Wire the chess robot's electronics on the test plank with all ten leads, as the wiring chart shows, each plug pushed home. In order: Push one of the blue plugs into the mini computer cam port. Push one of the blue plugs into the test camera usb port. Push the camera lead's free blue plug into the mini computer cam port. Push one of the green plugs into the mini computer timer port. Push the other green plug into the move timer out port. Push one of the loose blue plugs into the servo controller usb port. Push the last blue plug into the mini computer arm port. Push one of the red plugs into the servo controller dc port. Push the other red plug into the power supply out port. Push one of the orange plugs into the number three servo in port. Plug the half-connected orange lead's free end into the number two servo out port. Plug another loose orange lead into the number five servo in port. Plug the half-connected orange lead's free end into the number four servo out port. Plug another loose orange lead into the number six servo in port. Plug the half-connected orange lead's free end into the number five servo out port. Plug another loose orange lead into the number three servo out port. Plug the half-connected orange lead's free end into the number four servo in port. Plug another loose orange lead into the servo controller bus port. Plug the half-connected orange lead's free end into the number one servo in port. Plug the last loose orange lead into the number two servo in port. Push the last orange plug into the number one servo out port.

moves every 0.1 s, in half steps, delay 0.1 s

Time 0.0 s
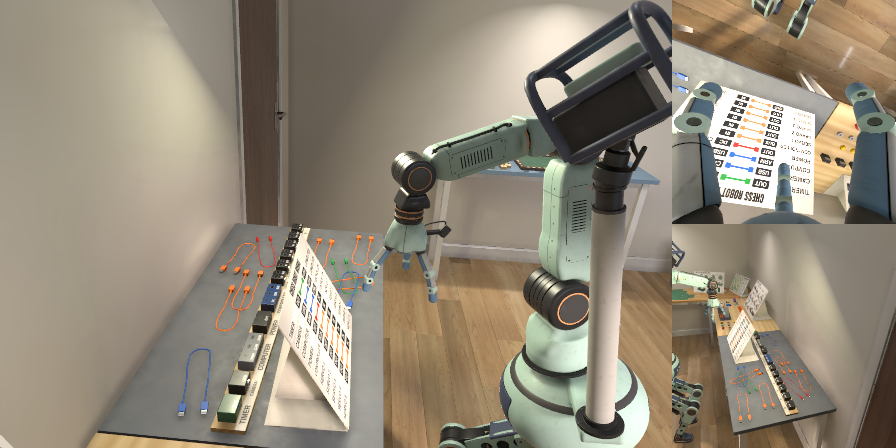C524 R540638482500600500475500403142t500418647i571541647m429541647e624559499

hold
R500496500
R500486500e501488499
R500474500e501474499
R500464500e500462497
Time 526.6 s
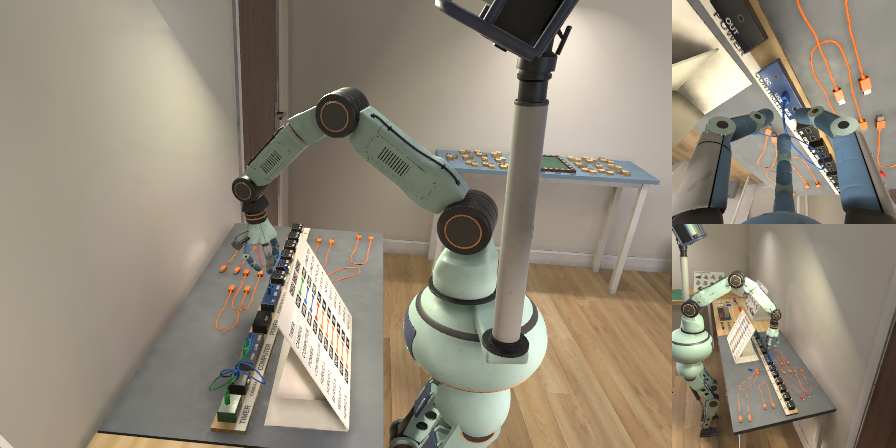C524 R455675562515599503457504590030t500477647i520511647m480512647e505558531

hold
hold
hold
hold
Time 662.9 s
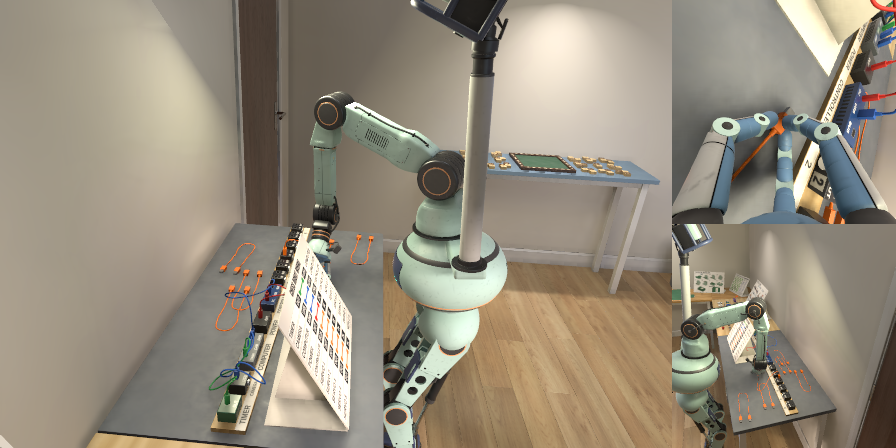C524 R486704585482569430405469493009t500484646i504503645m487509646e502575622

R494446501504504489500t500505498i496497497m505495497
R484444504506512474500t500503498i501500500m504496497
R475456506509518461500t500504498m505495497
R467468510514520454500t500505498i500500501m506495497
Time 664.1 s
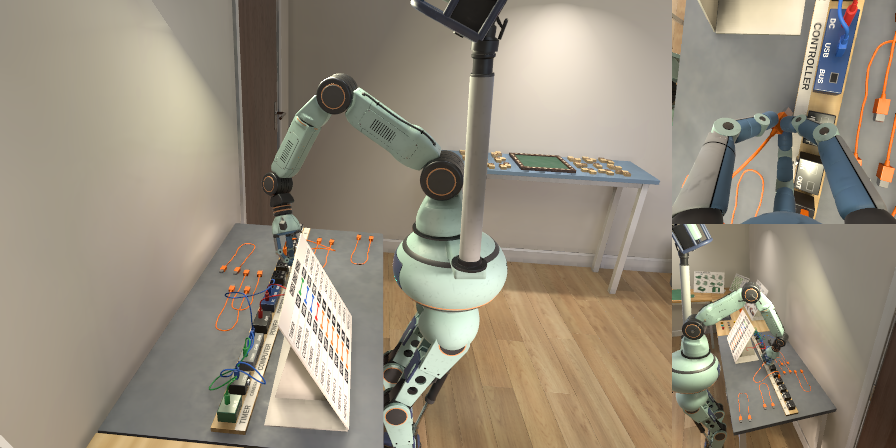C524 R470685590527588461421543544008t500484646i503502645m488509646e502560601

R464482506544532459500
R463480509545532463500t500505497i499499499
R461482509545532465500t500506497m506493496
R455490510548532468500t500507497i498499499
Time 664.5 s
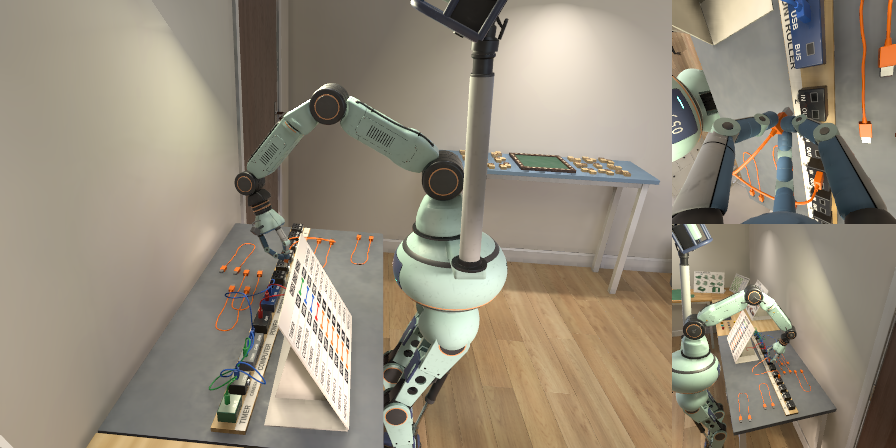C524 R463681593546587482449543574007t500484645i503502645m488509646e496568594

R453502511548532475500m507493495
R469528507533522484500
R488548503515508493500m507492495
R500536502t500505497i499499499m505493496
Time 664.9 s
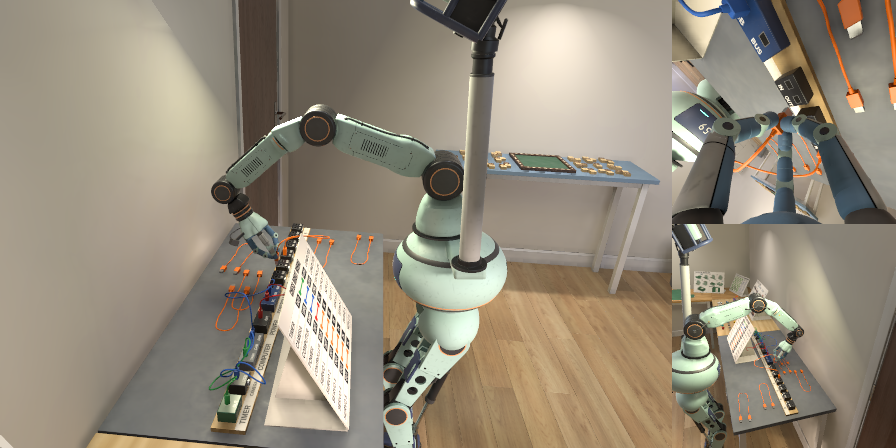C524 R456686595556583495467528590007t500484646i503502645m488509645e490582591

R502512500t500505498i500499500m504494497
Rt500504498i501500500
hold
hold
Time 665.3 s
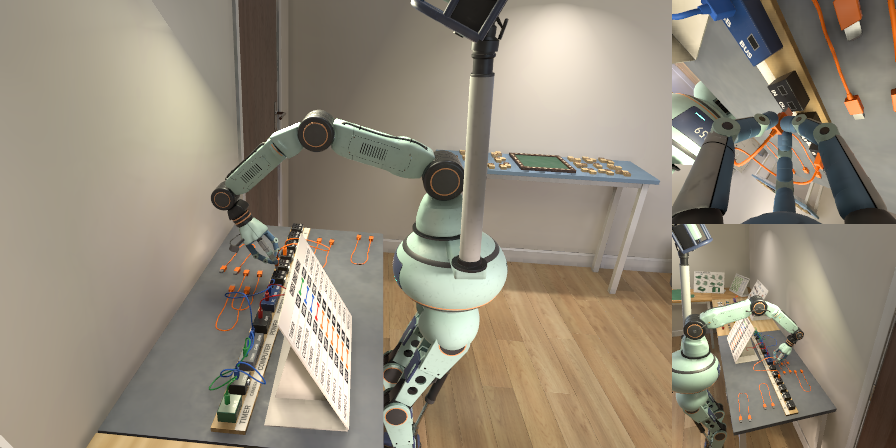C524 R456687595556583495467528590008t500484646i504502645m488509645e490583591

hold
hold
hold
hold
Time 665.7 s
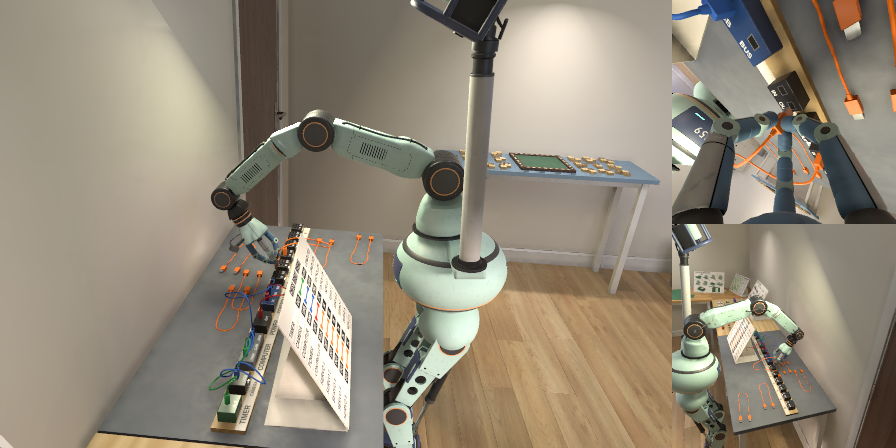C524 R456687595556583495466528590008t500484646i504502645m488509645e490583591

hold
hold
R502510501502510491500
R507518503505516485500
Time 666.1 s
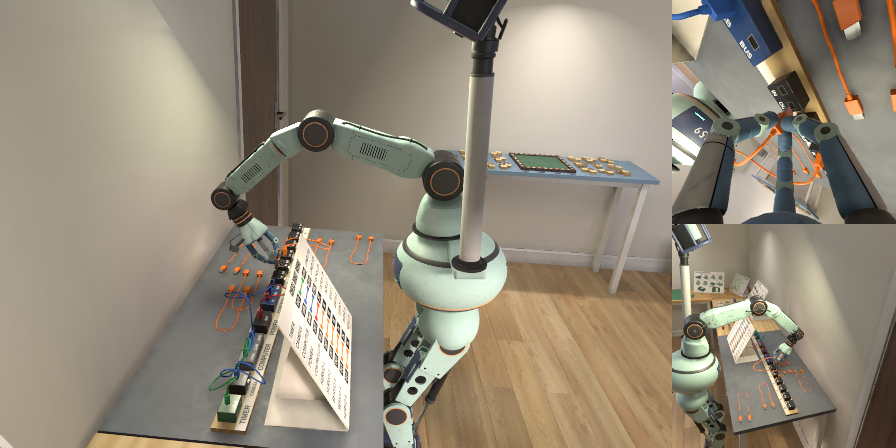C524 R456688595557582494470528591008t500484646i504502645m488509645e489585591

R505516503504512489500
R500508502
R500506502
R502506500
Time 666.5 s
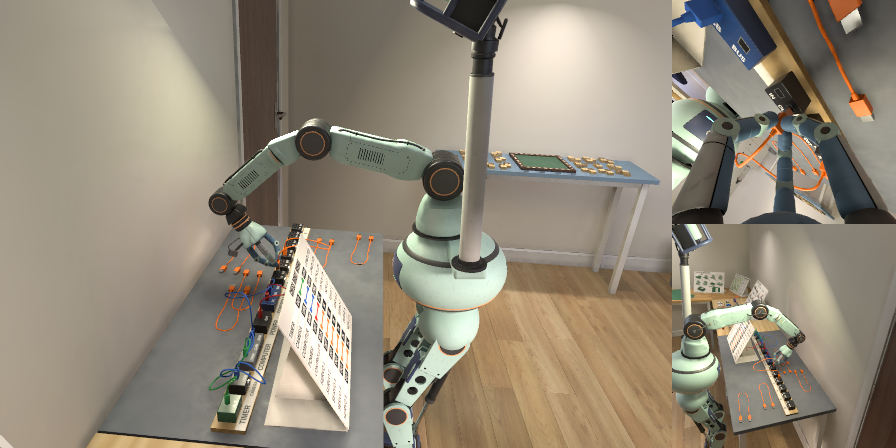C524 R457690595561579492476528593008t500484646i504502645m488509645e488590592

R500506500
R500504500
hold
R500502500
hold
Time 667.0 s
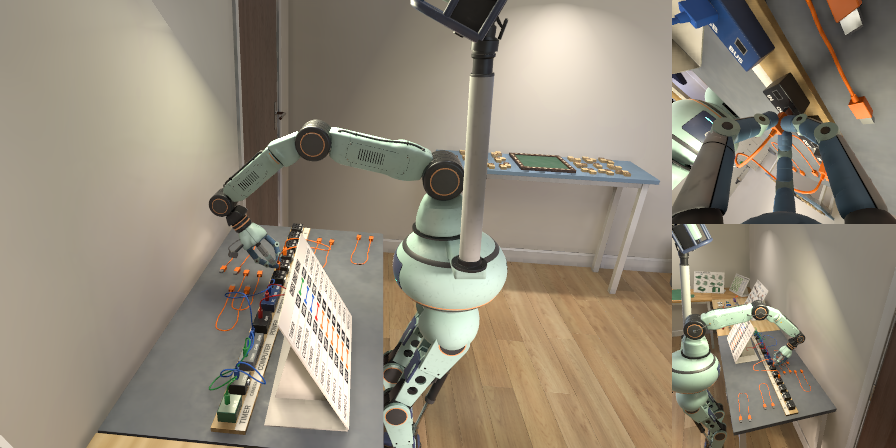C524 R457691595561579492476528593008t500484645i504502645m488509645e488591592

hold
hold
R502502500500500502500t500507497i497499499m506492496
R502504500501500504500
R502508500501500504500t500509496i495498498m509491494
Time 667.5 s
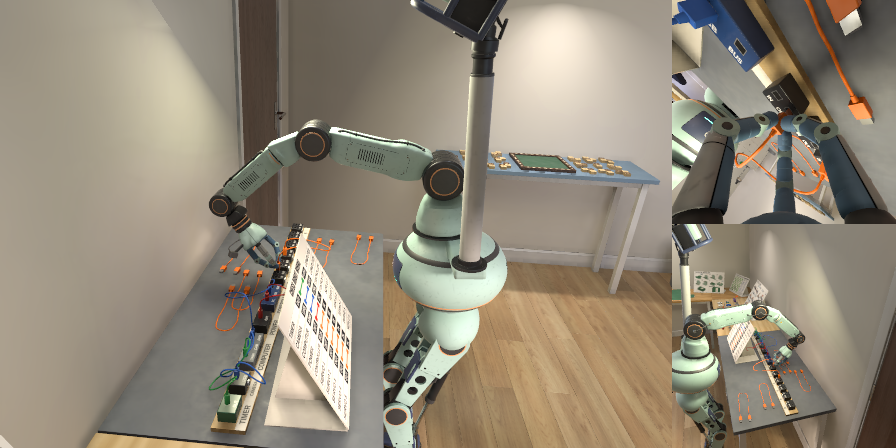C524 R457691595560579492476528593008t500484645i504502645m487508645e488590592

R502510500499500504500t500510495i494497497m511491493
R502510501t500512494i493496496m513490491
R504510501t500513493i492495495m515489490
R504508499t500514493i490494493m516488489
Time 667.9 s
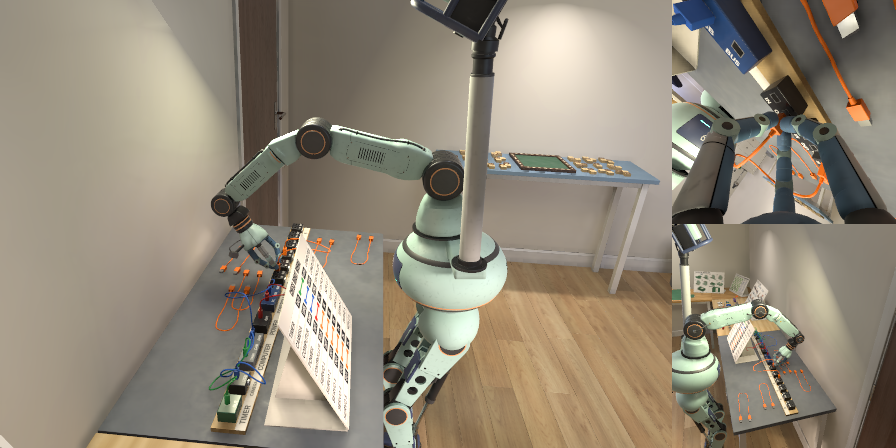C524 R457692595558581492475528593006t500484645i503502644m488508645e488589592

hold
Ri491495494
hold
R500500500
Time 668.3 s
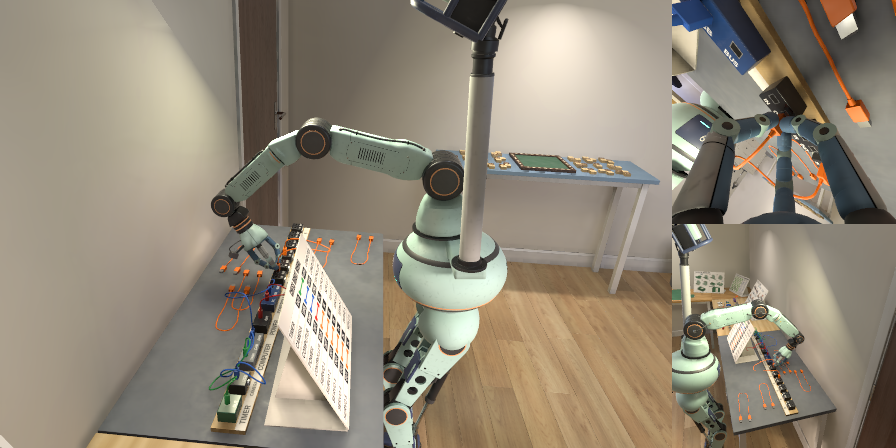C524 R457693595558581492475528593006t500484645i503502644m488508645e488589592

hold
hold
hold
R500500500
hold
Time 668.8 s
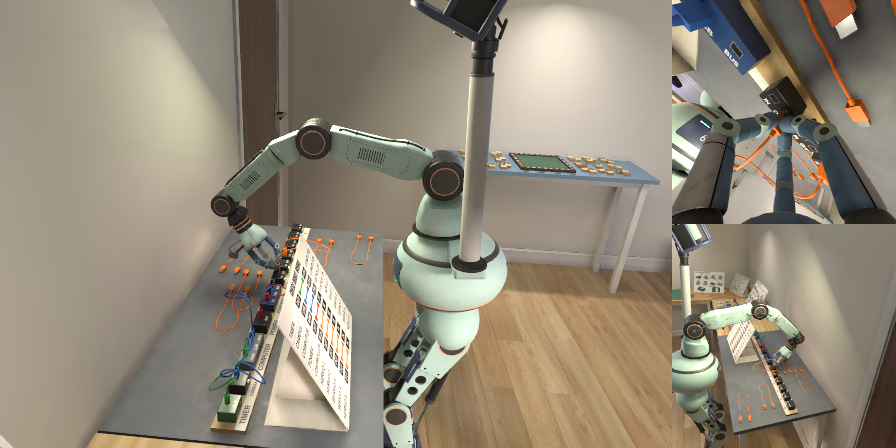C524 R457692595558581492475528593006t500485645i503502644m488508645e488589592

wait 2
Ri493495495
R502502500t500507497i496498498m508494496
R504504501t500499500i501500500m499500500
R504506501t500498500i502501500m498501500
Rt500496500i504502500m497502500
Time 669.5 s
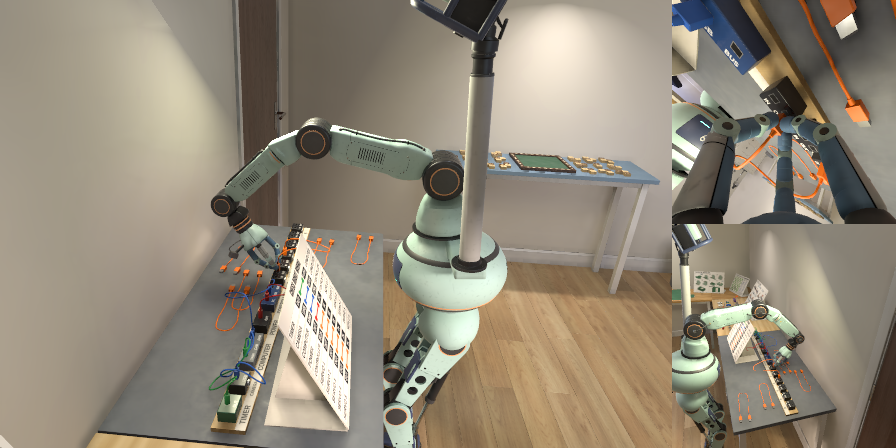C524 R457693595558581492475528593008t500483645i503502644m487509645e488589592

Rm498501500
hold
Rt500500501i510506501
Ri510506502m499500501
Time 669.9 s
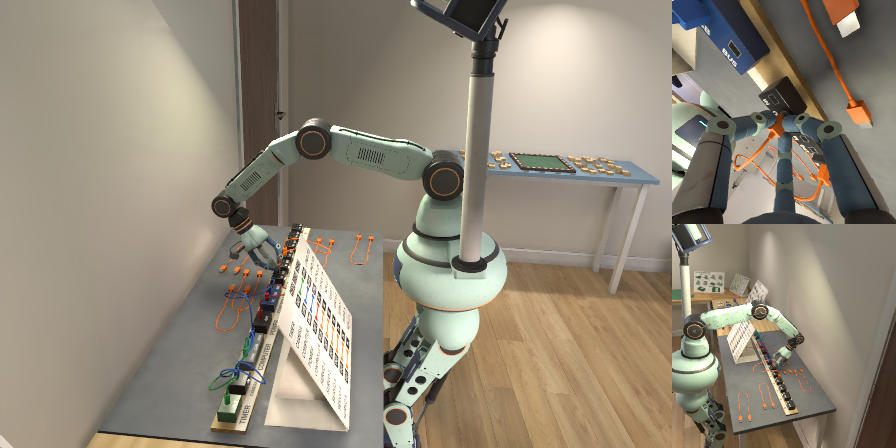C524 R457693595558581492475528593014t500480645i506504644m485510645e488589592

R500494500501500504500t500500501i509505502m498500501
R502488500502498510500i505503502
R504480499503496520500t500499500i503502501
R506476499502496534500
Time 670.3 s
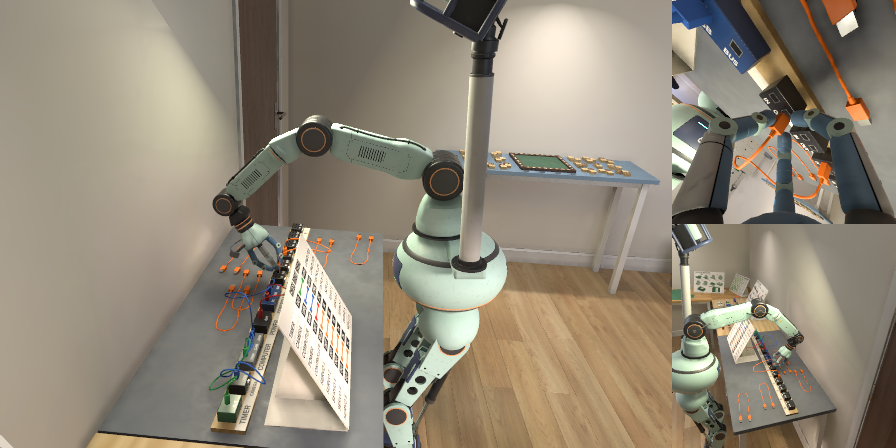C524 R458692595554584493473525593023t500480646i516509646m483510646e490582592

R508474498503494547500
R512478497504492554500
R512484497505492556500
R512488497504492554500
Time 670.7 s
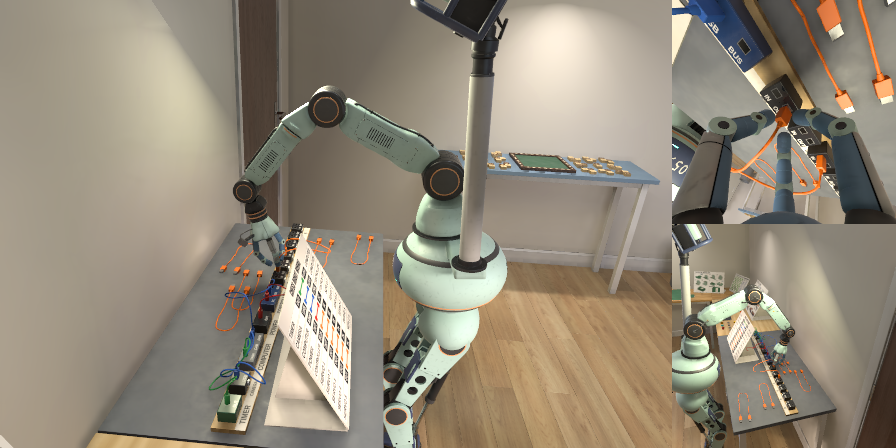C524 R458688595522598497461511592024t500480646i518510647m483510646e502558590

R510492500503496538500
R504496501500498518500
R498500500
hold
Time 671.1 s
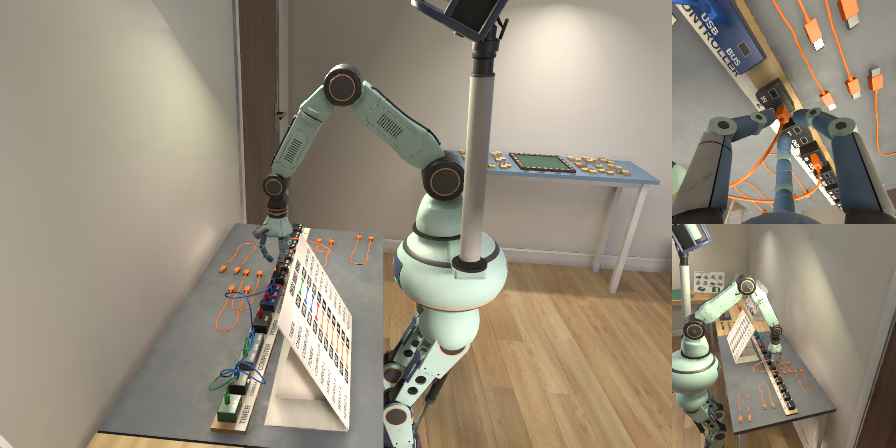C524 R459686595499600499458500591024t500480646i518510647m483510646e507551590

Ri499499500
Rt500504500i496498500m503498500
R502500501
Rt500504500i496497500m503498500
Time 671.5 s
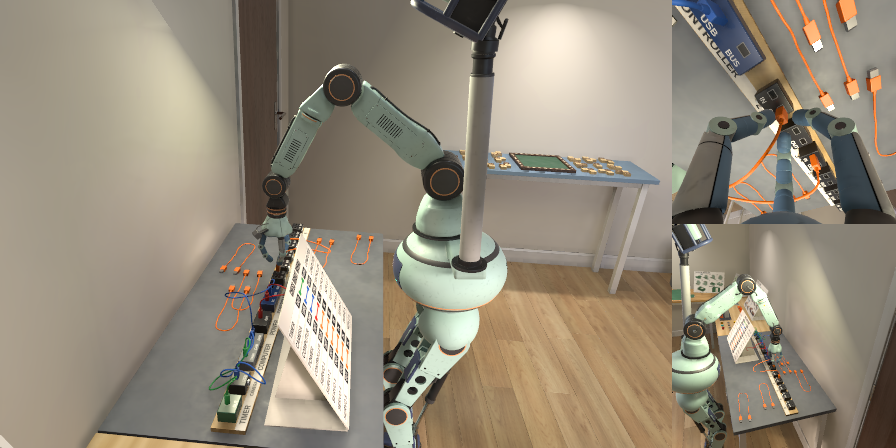C524 R459686595499600499458500591021t500481646i516509647m484509646e507551590

R500502500t500504500i496497500m504498500
R500506500t500504500i496498500
R500508500t500504500m504498500
R500508500t500503499i495498498m504498498
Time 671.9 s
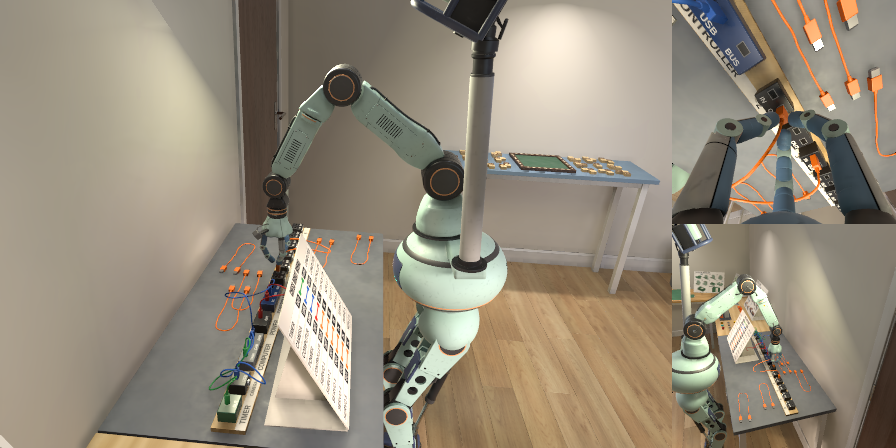C524 R459687595499600499458500591011t500486646i511506647m488507646e506552590

R500510500t500499500i499499500m500499500
R500512500t500503499i495497497m504497498
R500514500t500507497i491494495m508495496
R500516498t500510495i488493492m511494494
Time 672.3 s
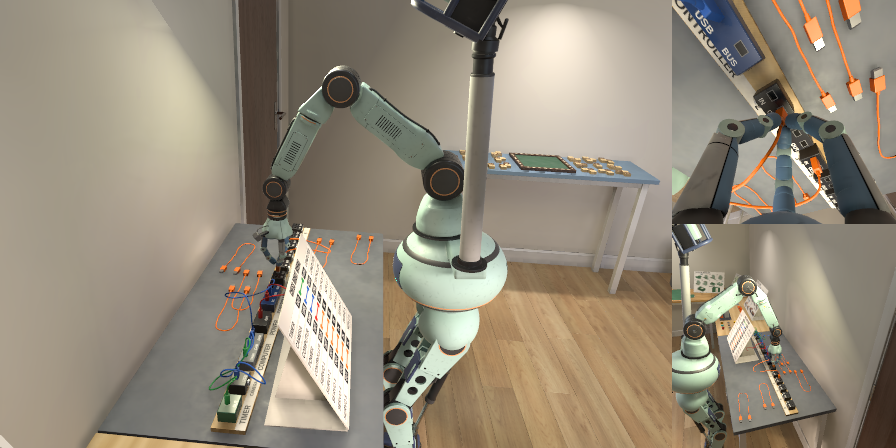C524 R459688595499600499458500591004t500488646i507504645m492505644e505553590

R500518500m509494495
R500518500
Ri491495495
hold
